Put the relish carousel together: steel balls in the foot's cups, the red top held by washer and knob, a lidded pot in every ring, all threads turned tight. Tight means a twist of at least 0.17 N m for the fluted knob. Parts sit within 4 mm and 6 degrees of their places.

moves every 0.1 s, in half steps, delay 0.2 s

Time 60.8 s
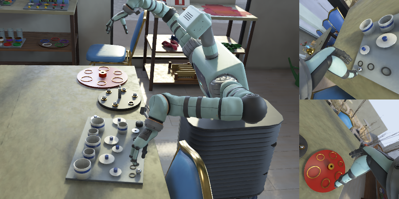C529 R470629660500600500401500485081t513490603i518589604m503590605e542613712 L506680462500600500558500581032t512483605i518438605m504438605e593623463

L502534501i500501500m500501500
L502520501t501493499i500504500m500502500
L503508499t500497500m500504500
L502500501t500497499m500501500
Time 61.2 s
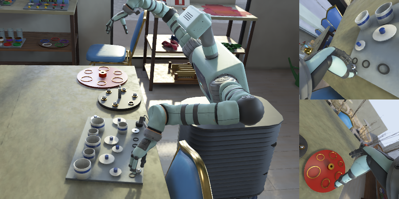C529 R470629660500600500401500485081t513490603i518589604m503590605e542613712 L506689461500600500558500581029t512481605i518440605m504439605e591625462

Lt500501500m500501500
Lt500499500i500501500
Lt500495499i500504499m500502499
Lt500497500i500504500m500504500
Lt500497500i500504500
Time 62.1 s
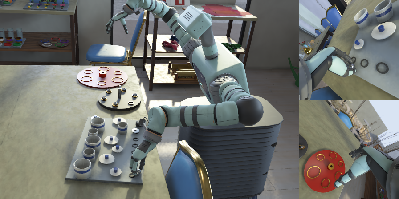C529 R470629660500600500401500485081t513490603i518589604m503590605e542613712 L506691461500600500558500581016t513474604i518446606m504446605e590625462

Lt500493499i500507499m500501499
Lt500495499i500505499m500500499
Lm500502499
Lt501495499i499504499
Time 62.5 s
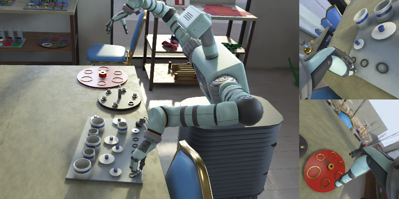C529 R470629660500600500401500485081t513490603i518589604m503590605e542613712 L506691461500600500558500581015t513475604i518448605m504447605e590625462

Lt501493499
hold
Li500505498
L502494501t500493498m500502500
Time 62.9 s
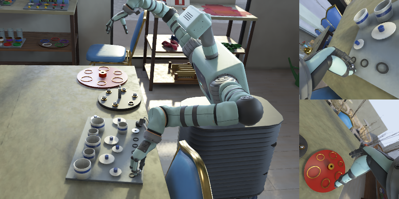C529 R470629660500600500401500485081t513490603i518589604m503590605e542613712 L506691461500600500558500581014t513475604i518448605m503448605e590625462

L502478504
L501458510
L499450537500504500500
L497452566500506500500
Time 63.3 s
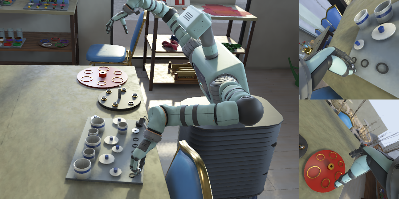C529 R470629660500600500401500485081t513490603i518589604m503590605e542613712 L506689461500600500558500581013t513474604i518449605m503447605e591625462

L495466586500512500500t501493498m500503499
L493482596500516500500t501492498i499506499
L494490599500520500500t501490497i499507498
L494494599503524499500e445502509
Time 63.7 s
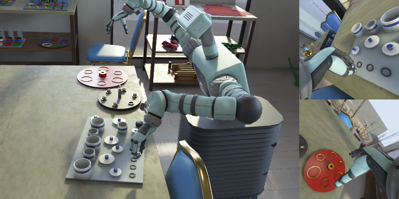C529 R470629660500600500401500485081t513490603i518589604m503590605e542613712 L505680474500600500562500578013t512474604i518449605m503448605e588624462

L493496601503524499500t501489497i500508498m500504499e440500510
L495496602500526500500e436500513
L496496600500528500500
L494496599502530501500
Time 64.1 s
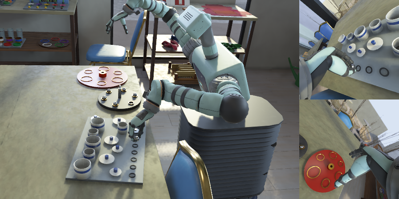C529 R470629660500600500401500485081t513490603i518589604m503590605e542613712 L503679497500600500575500567013t513474604i518449605m503448605e577625463

L493496601503530499500
L494496599501530498500
L495496602500530500500
L495496602502530501500
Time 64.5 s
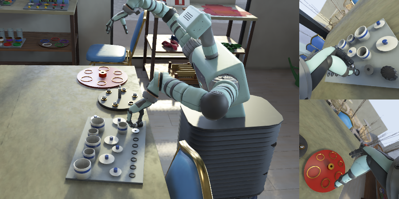C529 R470629660500600500401500485081t513490603i518589604m503590605e542613712 L500679519500600500588500548013t513474604i518449606m503448605e562625468

L494496599502528501500
L494494599502528501500e433498557
L496496600502526501500
L494496599502524501500
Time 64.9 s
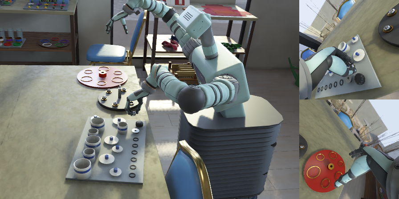C529 R470629660500600500401500485081t513490603i518589604m503590605e542613712 L498678542500600499596500527013t513474604i518449606m503448605e545626478

L494496599503524499500
L495496597503520499500
L495500590502514501500
L496506580502510501500
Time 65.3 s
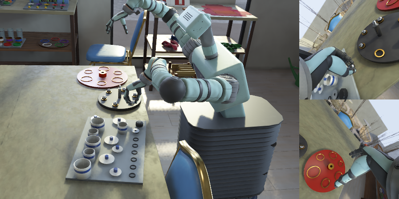C529 R470629660500600500401500485081t513490603i518589604m503590605e542614712 L496678565501600500600500508012t513474604i518449606m503448605e531625493

L498516553502506501500
L499524525
L500516507
hold
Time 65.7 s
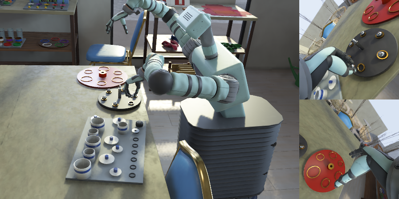C529 R470629660500600500401500485081t513490603i518589604m503590605e542614712 L495681582500600500600500500012t513474604i518449606m503448605e523626507

hold
hold
hold
hold
L502498497
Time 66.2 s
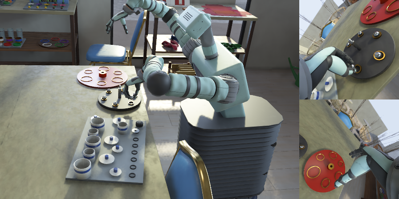C529 R470629660500600500401500485081t513490603i518589604m503590605e542614712 L494683583500600500600500500012t513474604i518449606m503448605e522628509

L503498495
hold
hold
hold
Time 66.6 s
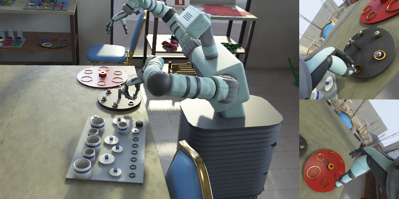C529 R470629660500600500401500485081t513490603i518589604m503590605e542614712 L494683583500600500600500500012t513474604i518449606m503448605e522628508

L502508501
L502520501
L500522500
L501518498t501492498i499506498m501502499
L503510499t500497499i500502499m500501499
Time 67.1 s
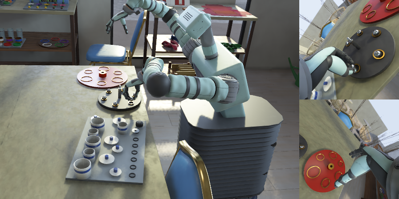C529 R470629660500600500401500485081t513490603i518589604m503590605e542614712 L494686583500600500600500500012t513474604i518449606m503448605e521630508

Lt500501500i500499500m500499500
L503498499t500501500i500499500m500499500
Lt500501500i500498500m500498500
Lt500502500i500497500m500497500
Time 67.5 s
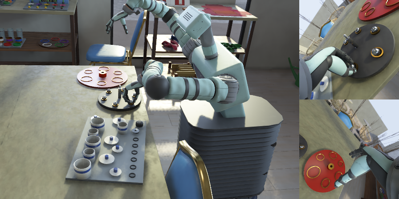C529 R470629660500600500401500485081t513490603i518589604m503590605e542614712 L494689583500600500600500500015t512475604i518449605m503448605e521632509

Lt500505500i500492500m500494500
Lt500507500i500491500m500491500
Lt500505500i500494500
R498506499t500505501i500495501m500494500 L503484499m500497500
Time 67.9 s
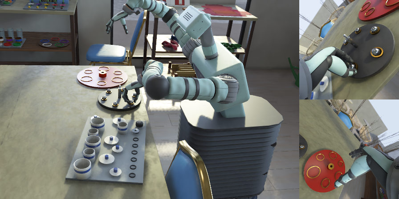C529 R470629660500600500401500485081t513490603i518589604m503590605e542614712 L494689583500600500600500500021t512478605i518445606m503444605e521632509

R489526498t500511501i500489501m500489500 L503464499
R479550499t500511501i500487501m500488500 L502440497
R469566500t500505500i500497500m500501500 L501420491500502500500t501500500
R465576500500498500500t500512501i500494501m500497500 L498412480500504500500t501505500i500495500m500496500
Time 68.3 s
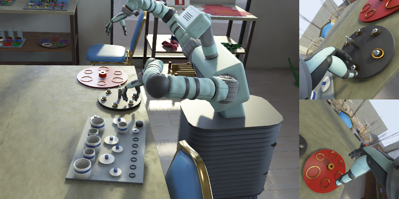C529 R468632660500600500401500485076t513495604i518583606m503584605e542614712 L494685583500600500600500500032t512483605i518439606m503438605e521630509

R465582500t500501500i500499500 L496412465500504500500t500510500i500490500m500490500
R463582499501498503500t500502500i500498500m500495500 L495422446500504500500t500515500i500485500m500485500
R463582499501496503500i500499499m500496500e476510490 L493436430500506500500t500517500i500483500m500483500e539498435
R465580500t500511500i500495500m500496500 L491454418500506500500t500518499i500483499m500483500
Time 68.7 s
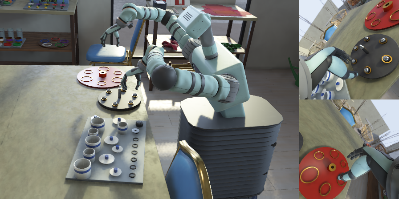C529 R460649660501600500401501484058t513505605i518575606m503578605e539618712 L493667579500600500600500497040t513487605i518434606m503434605e527619503

R468572499499498502500t502529496i499483499m500490499 L489472409498506499500t500513498i500488498m500487500
R477562500t500502500i500497500m500498500 L490482405
R487544502t500489500i500506500m500502500 L488486404500504500500
R496524500 L489490409499504502500
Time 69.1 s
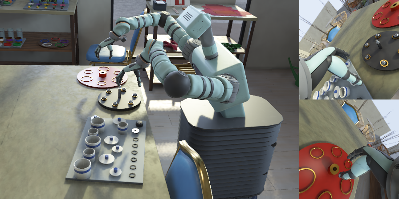C529 R452668660500600500402500482042t513516605i517568606m504572605e534620710 L491657561500600500600500493080t512508604i518412605m503413606e537619488

L491498418499504502500
R503498499 L494508436
L497520463
L499520486
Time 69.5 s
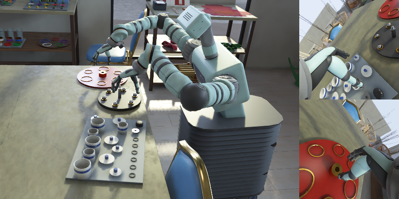C529 R450675660500600500402500482055t513506605i517574606m503573605e532622710 L489656541500600500599500489080t512510603i518414605m503410606e551624475

hold
hold
hold
L503498499
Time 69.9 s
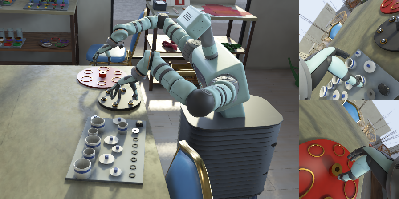C529 R450675660500600500402500482056t513505605i517574606m503574605e532622710 L488660536500600500599500489080t512510603i518414605m503410606e554626472

hold
hold
R501510498
R501528498
R503544499
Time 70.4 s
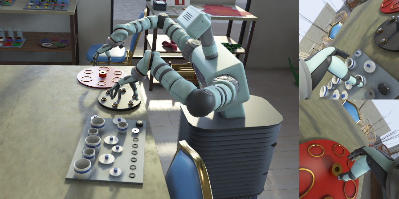C529 R450675660500600500402500482056t513505605i517574606m503574605e532622710 L489660536500600500599500489080t512510603i518414605m503410606e554626472

R503552499i500502500m500499500
R502546501t500504500i500497500m500495500
R503534499i500497500
R503518499
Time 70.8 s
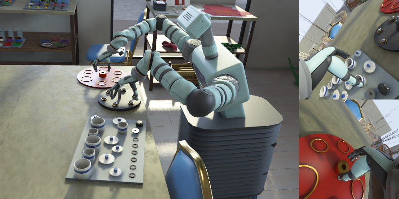C529 R450686660500600500402500482056t513505605i517575606m503573605e531625710 L488660536500600500599500489080t512510603i518414605m503410606e554626472

Rt499502500i500497500
hold
Rt500503500i500499500m500498500
Rt501512498i500494499m500495499
Rt500504500i500496500m500495500
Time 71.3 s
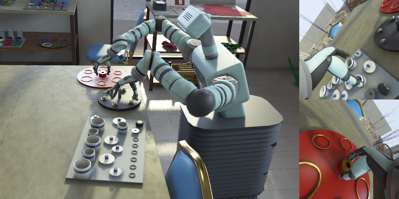C529 R450690660500600500402500482048t513509605i517570606m503569605e530626710 L489660536500600500599500489080t512510603i518414605m503410606e554626472

Rt500499500i500495500m500495500
Rt500501500i500499500m500500501
Rt501513498i500493499m500498499
Rt502524494i500487497m500495498
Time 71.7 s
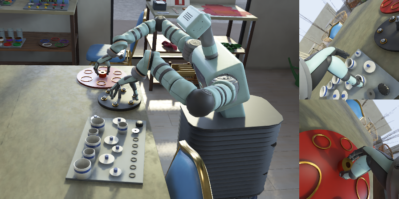C529 R450690660500600500402500482040t513512605i517565606m503564605e530626710 L488660536500600500599500489080t512510603i518413605m503410606e554626472

Rt502528492i500484496m500492497
Rt502526493i500484496m500492498
Rt502527492i499482496m500490498
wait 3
R503482499
R501464498
R503442495
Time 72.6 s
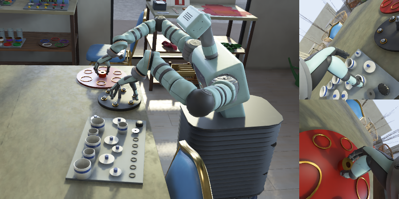C529 R450690660500600500402500482035t513516604i517564605m503564605e530626710 L488660536500600500599500489080t512510603i518413605m503410606e554626472

R508424486500502500500 L503496499500500500500
R515420472500504500500e496474488
R521426457500506500500
R525440443502508501500
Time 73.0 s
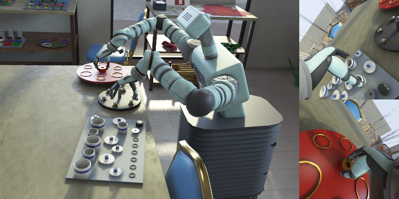C529 R450680659500600500402500482035t513516604i517564605m503564605e531624710 L488660536500600500599500489080t512510603i518412605m503410606e554626472

R529454433502508501500
R533466426500508500500
R535476423498508499500
R535482423500510500500
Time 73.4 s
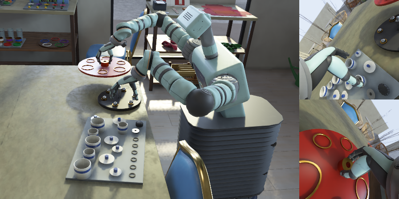C529 R455668647499600500401500488035t513516604i517564605m503563605e529619706 L488660536500600500599500489080t512510603i518412605m503410606e554626472

R535484423500510500500
R536486421500510500500e460478446
R535488423500508500500e462476440
R535486423500508500500
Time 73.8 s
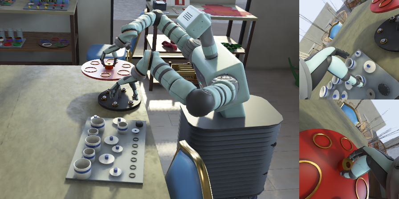C529 R463665630500600500400500495035t513516604i517564605m503563605e522615698 L488660536500600500599500489080t512510603i518412605m503410606e554626472

R535486423498508499500
R535486423498508499500
R534488425500506500500
R533492429500504500500
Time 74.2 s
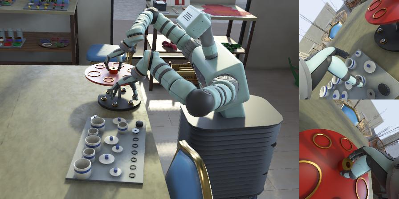C529 R471663613500600500400500502035t513516604i517564605m503563605e515610685 L488660536500600500599500489080t512510603i518412605m503410606e554626472

R530500439500504500500
R519510460
R510516483
R505510496 L503496502
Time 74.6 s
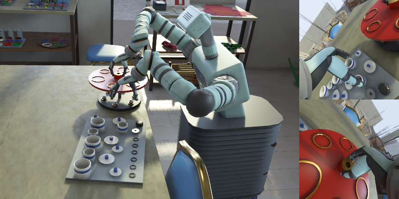C529 R478663597500600501400500507035t513516604i517564605m503563605e510606670 L488660536500600500599500489080t512510603i518412605m503410606e554626472

hold
R503494502
hold
L502496501
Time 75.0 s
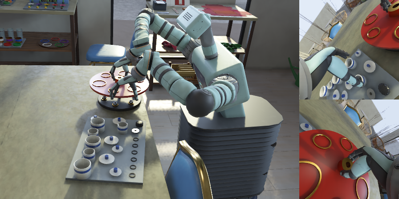C529 R479666595500600501400500507035t513516604i517564605m503563605e509607667 L488660536500600500599500489080t512510603i518412605m503410606e554626472

hold
R501494503
R500494504
R502492504
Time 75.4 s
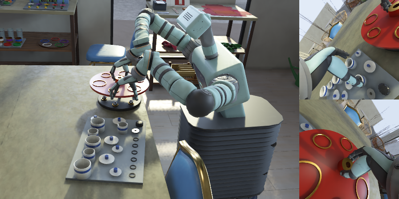C529 R479666595500600501400500507035t513516604i517564605m503563605e509607667 L488660536500600500599500489080t512510603i518412605m503410606e554626472

R503492502
hold
hold
hold
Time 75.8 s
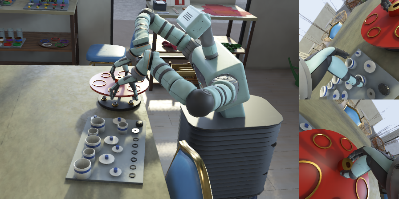C529 R479666595500600501400500507035t513516604i517564605m503563605e509607667 L488660536500600500599500489080t512510603i518412605m503410606e554626472

R503498502
R504502500
R504504500
R504504500
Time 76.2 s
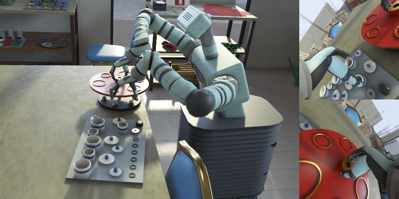C529 R479667595500600501400500507035t513516604i517564605m503563605e509607667 L488660536500600500599500489080t512510603i518412605m503410606e554626472

R504504500
R504504500
R503504502
R503504502499500502500
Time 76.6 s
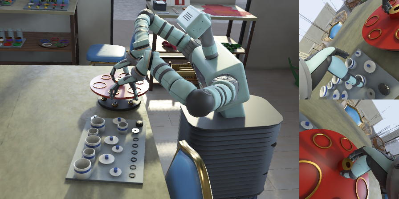C529 R479669595500600501400500507035t513516604i517564605m503563605e508609667 L488660536500600500599500489080t512510603i518412605m503410606e554626472

R503504502
R502504501
R502504501
R503504502
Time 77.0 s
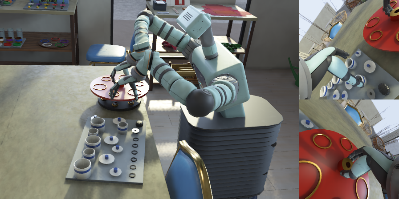C529 R479672595499600500400499507035t513516604i517564605m503563605e507610667 L488660536500600500599500489080t512510603i518412605m503410606e554626472

R504506500
R503504499
R502504501
R503504502
